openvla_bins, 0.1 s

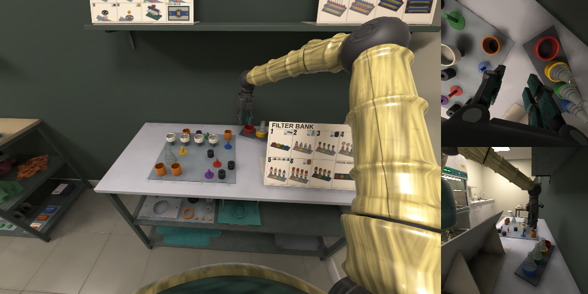R 136 -152 939, 1 76 65, 98 -15 16, 46. Base. Head -13 40. Camera 645, 0 -76 -64

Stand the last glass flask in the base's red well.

110 133 122 128 128 128 106 128 128 128 128 128
